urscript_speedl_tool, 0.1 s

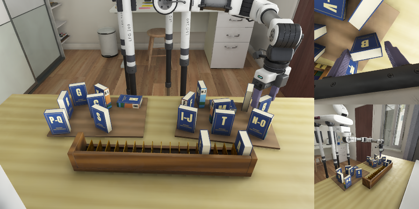R 358 428 603, 0 100 0, 88 0 48, 76. Base. Camera 1259, -1 59 81, 100 2 0

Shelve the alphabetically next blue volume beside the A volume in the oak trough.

speedl(in_tool([-0.001, 0.000, 0.000, 0.01, 0.04, 0.00]), a=5)
rq_move(79)
set_base([0.000, 0.000, 0.00])
